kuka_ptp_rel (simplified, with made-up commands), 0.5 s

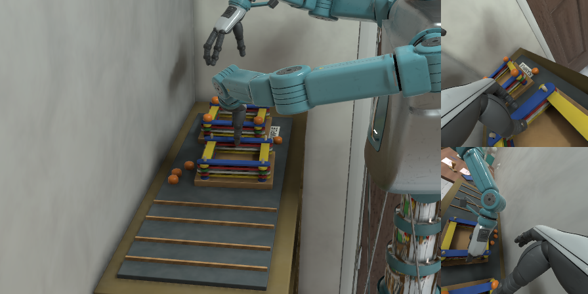R joints 81 50 -59 96 88 -74 -7, 524 -211 282, 1 0 -100, 64 77 0, 96, tips 15 -12 123, 21 106 124, 4 106 125. L joints 79 -3 -95 54 104 -48 -42, 485 -127 79, 0 0 -100, -1 100 0, 16, tips 15 -24 124, 15 -66 126, 7 -45 63. Torso joints 389. Base. Camera 317 1619 834, 11 -91 -41, -99 -12 -1

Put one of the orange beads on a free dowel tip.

L: PTP_REL {A1 1.35, A2 0.63, A3 0.41, A4 1.69, A5 -0.18, A6 -0.76, A7 1.57}
L: GRIP(17.7)
L: SET_thumb({thumb_x -0.1, thumb_y -1.7, thumb_z 0.0})
L: SET_middle({middle_x 0.0, middle_y 0.7, middle_z 6.3})
